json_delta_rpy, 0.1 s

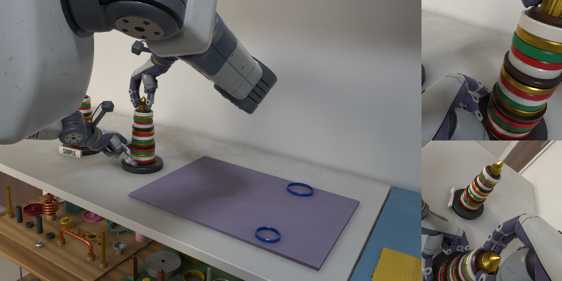R 638 -47 190, -1 -1 -100, 58 81 -1, 29, tips 17 25 124, 24 69 125, 6 69 125, -10 41 59, -22 41 54. L 629 -20 27, 21 -68 -70, -96 -27 -2, 52, tips 22 -2 125, 19 -94 126, 6 -44 73, -10 -40 65, -21 -40 59. Base. Camera -427 -375 468, 94 11 -32, 14 -99 7

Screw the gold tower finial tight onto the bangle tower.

{"right": {"position": {"x": 0.4, "y": 0.1, "z": 0.3}, "rotation": {"roll": 0.3, "pitch": 0.0, "yaw": 4.5}, "grip": 0.31, "little": {"little_x": 0.4, "little_y": -0.9, "little_z": 1.4}}, "left": {"grip": 0.54}}
